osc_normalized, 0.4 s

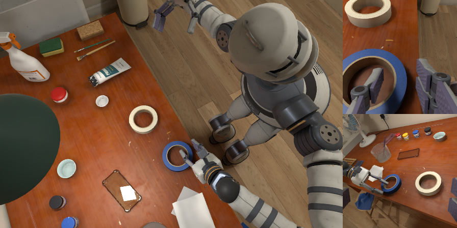R 276 -268 304, 65 62 -45, 45 -79 -42, 120. L 372 37 46, 6 -77 -64, -100 -8 0, 44. Camera 517 186 887, -17 -34 -93, -88 48 -1

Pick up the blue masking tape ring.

[0.000, 0.000, 0.000, 0.000, 0.000, 0.000, -1.00, 0.002, -0.025, -0.073, 0.000, 0.000, 0.000, 0.27]
